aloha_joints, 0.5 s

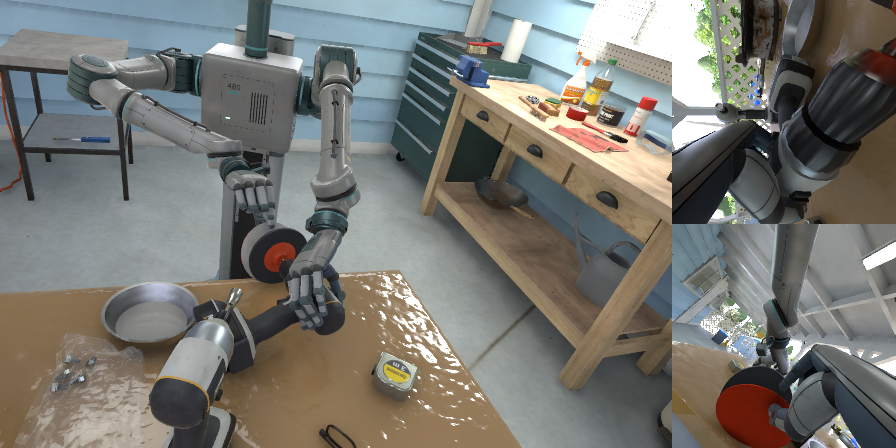R joints 98 26 73 108 -17 56 -91, 594 135 912, 61 39 -69, 58 37 73, 7, tips 15 29 122, 16 66 122, 6 37 86, -9 31 79, -18 33 70. L joints 127 1 -6 65 62 -12 -112, 792 261 887, 50 47 -73, -71 70 -4, 57, tips 15 -11 123, 21 -84 123, 5 -82 123, -11 -80 120, -28 -78 107. Torso joints 668. Camera 1346 206 1407, -85 7 -53, -3 98 18
[2.208, 0.022, -0.104, 1.137, 1.080, -0.202, -1.961, 0.62, 0.015, -0.011, 0.123, 0.021, -0.084, 0.123, 0.005, -0.082, 0.123, -0.011, -0.080, 0.120, -0.028, -0.078, 0.107, 1.713, 0.452, 1.279, 1.885, -0.294, 0.973, -1.583, 0.07, 0.015, 0.029, 0.122, 0.016, 0.066, 0.122, 0.006, 0.037, 0.086, -0.009, 0.031, 0.079, -0.018, 0.033, 0.070, 0.668]

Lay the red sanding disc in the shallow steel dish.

[2.221, 0.049, -0.068, 1.149, 1.074, -0.180, -2.013, 0.45, 0.012, -0.046, 0.113, 0.022, -0.063, 0.122, 0.003, -0.063, 0.118, -0.011, -0.075, 0.119, -0.028, -0.078, 0.107, 1.864, 0.406, 1.226, 1.842, 0.177, 0.875, -1.746, 0.04, 0.015, 0.032, 0.122, 0.016, 0.066, 0.122, 0.006, 0.037, 0.086, -0.009, 0.031, 0.078, -0.018, 0.033, 0.070, 0.668]
